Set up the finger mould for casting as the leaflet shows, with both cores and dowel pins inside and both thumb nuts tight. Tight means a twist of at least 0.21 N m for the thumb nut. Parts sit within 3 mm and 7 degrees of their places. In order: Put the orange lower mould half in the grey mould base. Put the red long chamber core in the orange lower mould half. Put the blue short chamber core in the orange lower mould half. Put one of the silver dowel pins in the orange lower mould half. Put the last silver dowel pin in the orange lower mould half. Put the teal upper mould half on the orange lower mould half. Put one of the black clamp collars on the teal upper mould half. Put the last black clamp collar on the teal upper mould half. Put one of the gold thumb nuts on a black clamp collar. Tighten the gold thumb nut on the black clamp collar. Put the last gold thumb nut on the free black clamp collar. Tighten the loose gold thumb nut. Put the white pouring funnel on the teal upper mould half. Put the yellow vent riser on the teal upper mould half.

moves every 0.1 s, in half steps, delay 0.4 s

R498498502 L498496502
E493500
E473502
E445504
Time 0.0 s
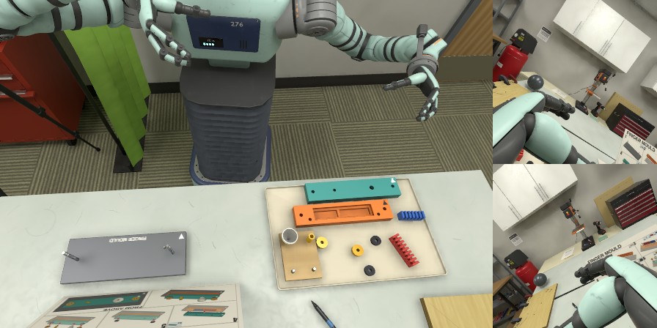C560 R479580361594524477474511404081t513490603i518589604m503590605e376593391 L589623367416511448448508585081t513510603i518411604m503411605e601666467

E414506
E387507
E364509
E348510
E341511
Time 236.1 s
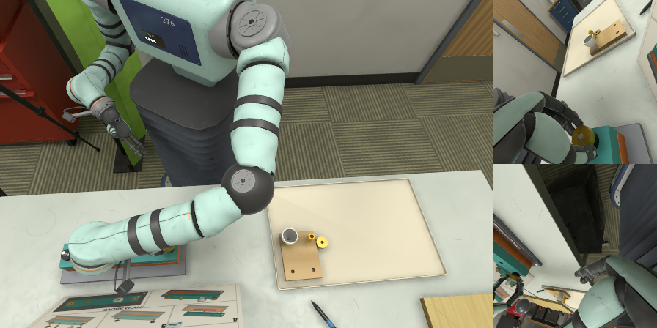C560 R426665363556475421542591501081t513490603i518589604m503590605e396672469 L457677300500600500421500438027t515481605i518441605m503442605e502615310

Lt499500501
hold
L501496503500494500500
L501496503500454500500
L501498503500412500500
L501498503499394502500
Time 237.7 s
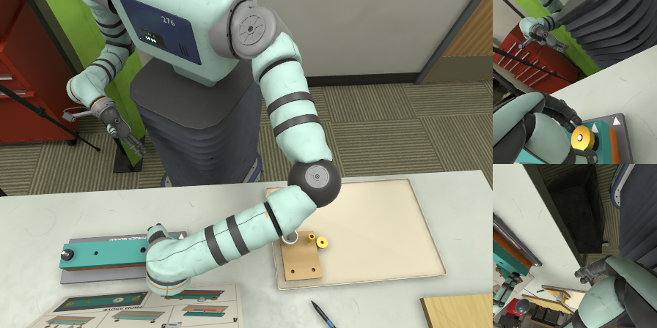C560 R426665363556475421542591501081t513490603i518589604m503590605e396671469 L457677300501600500578499438035t513485605i518437605m503437605e535615315

L499498502500500500500t500497500i499502501m500502501
Lt500494500i499504501m500504501
Lm500505500
Lt500495500i500505500m500505500
Lt500495499i500504499m500502499
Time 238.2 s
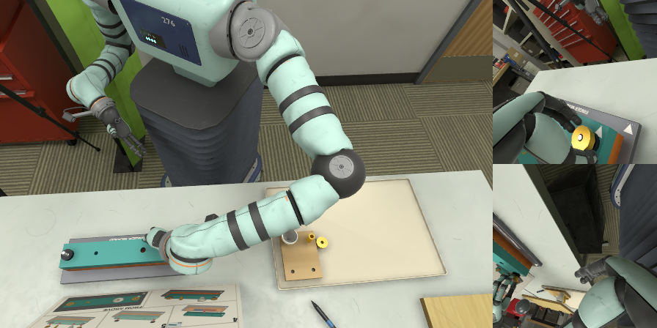C560 R426665363556475421542591501081t513490603i518589604m503590605e396672469 L457677300500600500592500462035t513485605i518437605m503437605e541612316

Lt501490497i500507498m500503499
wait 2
L501496504498506499500t501488497i500507498m500503499
L501496504498540499500t501486497i500508498
L499496502500576500500i500509498
L497496501500590500500t500486496m501504498
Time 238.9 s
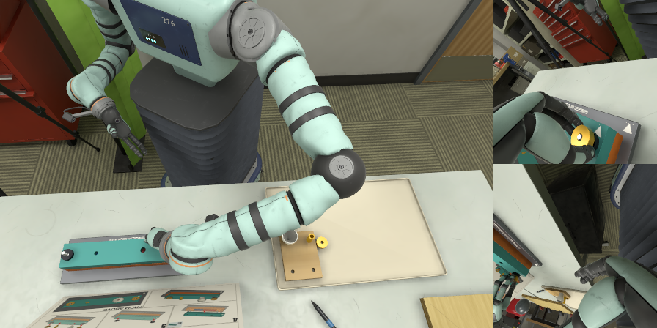C560 R426665363556476421542591501081t513490603i518589604m503590605e396672469 L457677300500600500592500462024t513479604i518442605m503443605e541612316

L497496501500594500500t498488496i499507498
L497496501501596498500t495490497i499506498m501503499
L497496503499590497500t493492498i500505499m500502500
L497494503498556499500
Lt490491497i500506498m500503499
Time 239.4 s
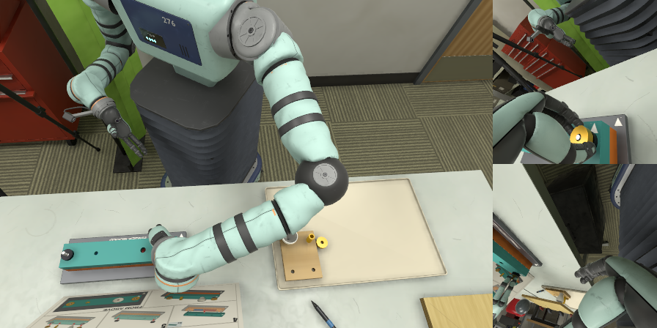C560 R426665363556476421542591501081t513490603i518589604m503590605e396672469 L457677300499600500558500419021t517477604i518443605m503443604e528616313

L495496502500504500500i500505499
Lt490494498i500502499m501503499
Lt494496499i500501500m501502499
Lt498499500m500501500
Lt500501500i499500500m499500500
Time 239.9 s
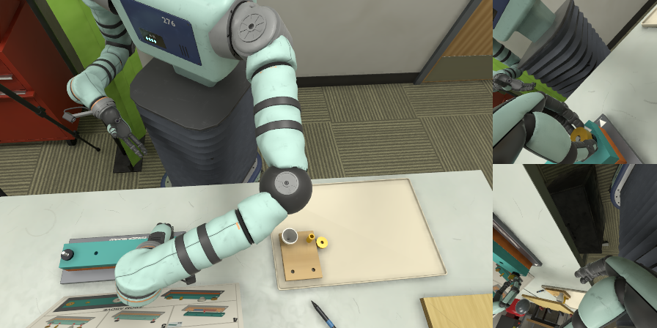C560 R426665363556476421541591501081t513490603i518589604m503590605e396672469 L458677300499600500511500401020t519476604i518445604m503443605e518617311

Li500499500m499499500
Lt499501500i500498500m500498500
Lt499501500i500498500m500497500
Lt498504500i500496500m500495500
Lt495505500i500495500m500496500
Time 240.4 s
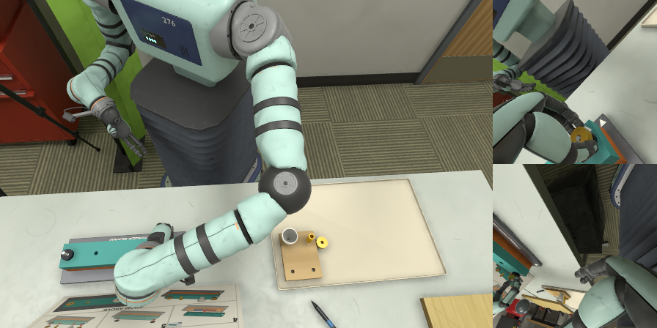C560 R426665363556476421542591501081t513490603i518589604m503590605e396672469 L457677300500600500510500401023t520479604i518443605m503442605e518617311

Lt494505500
Lt495503500
hold
hold
L502498501500496500500
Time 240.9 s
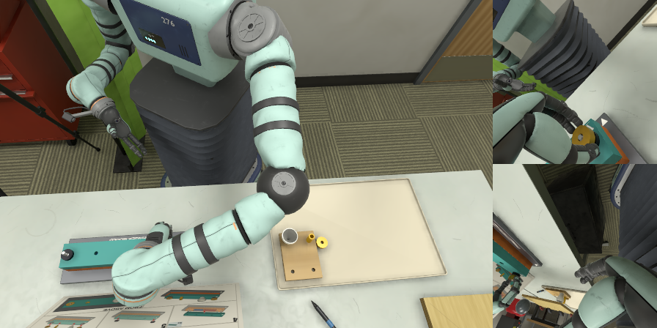C560 R426665363556475421542591501081t513490603i518589604m503590605e396672469 L457677300499600500510500401033t517483604i518438605m503437605e518617311

L501498503500466500500e523494501
L499498502500434500500
L502496501500420500500
L501496503500424500500
L501496503499452502500
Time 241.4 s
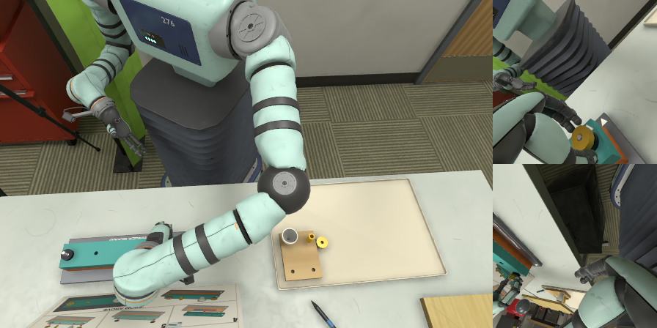C560 R426665363556475421542591501081t513490603i518589604m503590605e396672469 L457677300500600500521500402036t513485604i518437605m503437605e520616311

hold
hold
hold
L499498502
L499498502t500497500i500502500m500502500
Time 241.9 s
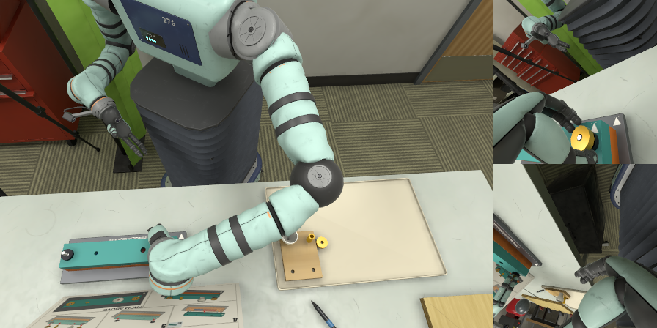C560 R426665363556475421542591501081t513490603i518589604m503590605e396672469 L457677300500600500566500425036t513485604i518437605m503437605e532615313

Lt500492500i500507500m500508500
Lt500497500i500502500m500501500
Lt500489498i499506499m501503499
Lt500502500i500502500m500503500
Li500503500
Li500498501m500504501
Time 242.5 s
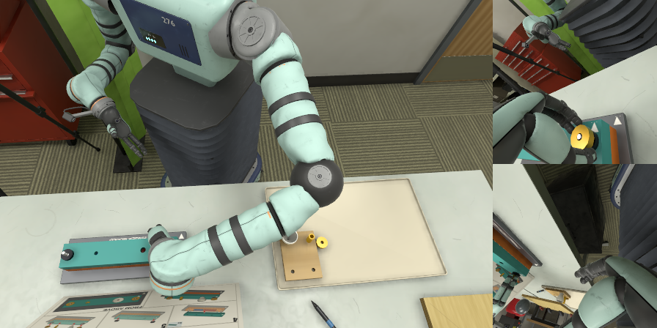C560 R426665363556475421542591501081t513490603i518589604m503590605e396672469 L457677300499600500566500425027t513481604i518441605m503441605e532616313

Lt500497500i500501500m501500500
Lt501487498i499506499m500502499
Lt501482496i499510497m500504498
L499496502500502500500t501483495i500510497m500505498
L499496502500522500500t501482494i500512496m500506497
L499496502500544500500t501482494
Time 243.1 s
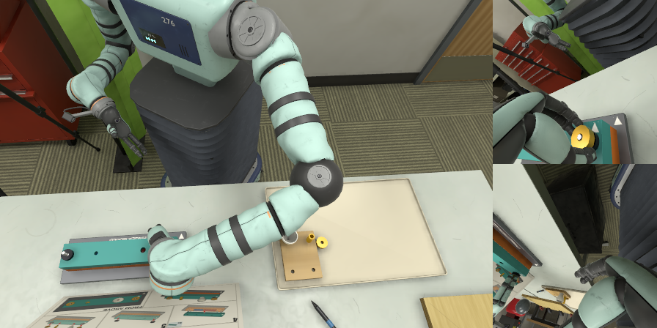C560 R426665363556475421542591501081t513490603i518589604m503590605e396672469 L457677300499600500566500425025t513480604i518442605m504444605e532616313

L499496504501554498500t500479493i499515496m501508497
L499496504499556497500t499477492i499516495m501509498
L499496504498554499500t497474490i499518494m501509497
L499496504500552500500
L501496503500548500500t494473489
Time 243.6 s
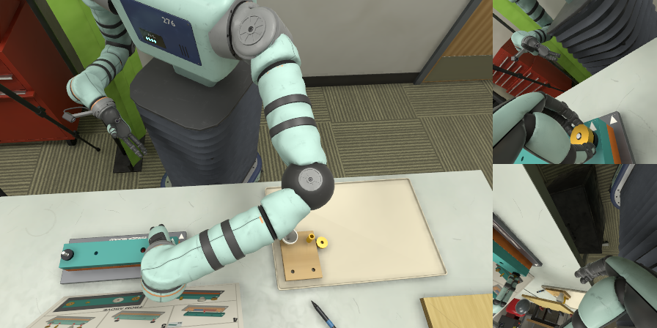C560 R426665363556476421542591501081t513490603i518589604m503590605e396672469 L457677300500600500543500410021t517478604i518443605m503445604e526616312

L503496503498546499500m501506498
L505496504498542499500t495474490m501505498
L505496504501534498500t494475490
L505496504501520498500
L506496502t493477491i501517494m501504498
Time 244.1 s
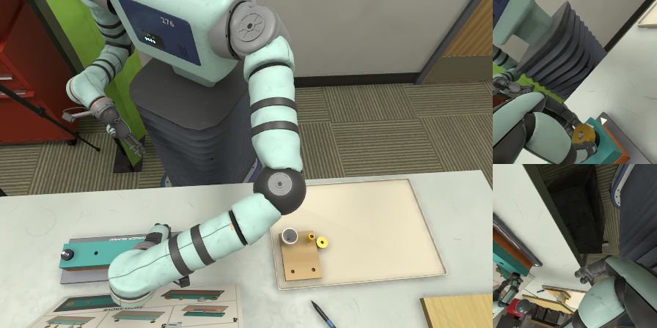C560 R425665363556475421542591501081t513490603i518589604m503590605e396672469 L456677300499600500498500400019t517477604i517443605m503448604e515616310

hold
Lt492478492i501516495m501503499
hold
Lt496484495i500512496m500503499
Lt499494499i500504499m500501500
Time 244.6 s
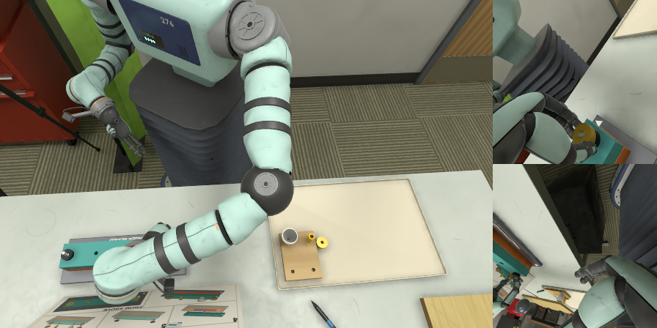C560 R425665363556475421542591501081t513490603i518589604m503590605e396671469 L456677300500600500482500402020t516478604i517443605m503448604e511616310

Lt501500500i500499500m500499500
Lt501501500i500499500
Lt501501500i500498500m500498500
L504498501t500502500i500498500m500498500
Lt500505500i500495500m500493500
Lt498506500i500495500m501491500
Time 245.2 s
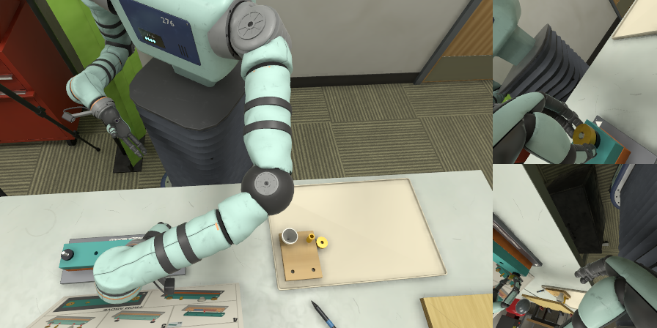C560 R426665363556475421542591501081t513490603i518589604m503590605e396671469 L456677300500600500482500402024t516480605i518441605m503446605e511616310

Lt498504500i500497500m501491500
Lt498501500m500496500
Lt498500500
Lm500501500
Lm500501500
L501488503
